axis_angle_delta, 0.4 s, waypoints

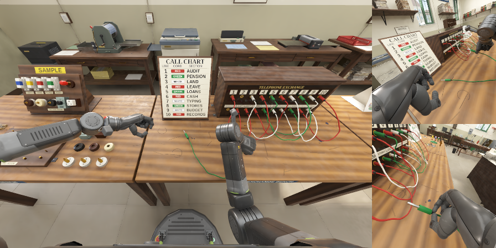R 430 -275 82, 36 -9 -93, -23 -97 0, 0, tips 15 37 107, 19 52 108, 7 45 63, -10 44 56, -22 42 51. L 458 173 155, 0 -52 -85, -76 56 -34, 7, tips 18 -31 106, 18 -63 108, 6 -43 74, -10 -40 66, -21 -39 60. Base. Head 0 46. Camera 84 2 611, 68 0 -73, 0 -100 0

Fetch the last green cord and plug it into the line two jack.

right position: 5.4 -2.6 6.5; rotation: 0.60 0.79 0.16 5.4; thumb: 0.3 0.7 -0.4; index: 0.1 -0.7 -0.5; ring: 0.0 -0.1 0.0; little: 0.0 0.0 0.0
left position: -0.1 0.0 0.0; rotation: -0.33 -0.92 0.22 0.1; gripper: 0.7; thumb: 0.0 0.0 0.0; index: 0.0 0.0 0.0; middle: 0.0 0.0 0.0; ring: 0.0 0.0 0.0; little: 0.0 0.0 0.0
